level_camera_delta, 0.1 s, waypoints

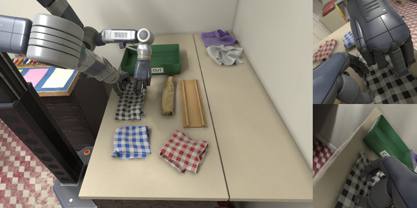R -204 582 697, 13 99 0, 5 -1 100, 38, tips 15 20 124, 24 74 125, 7 74 126, -10 40 66, -21 39 60. L -125 583 716, -16 99 0, 4 1 100, 38, tips 15 -20 124, 24 -74 125, 6 -73 125, -10 -40 66, -22 -39 60. Base. Camera 641, -5 70 72, 100 7 0

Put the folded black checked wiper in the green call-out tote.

R500504507500500500499t500500500i500500501m500500500r500500499l500500500 L500504494501499501501t500500500i500500500m500500500r500500500l500500500 B500500500
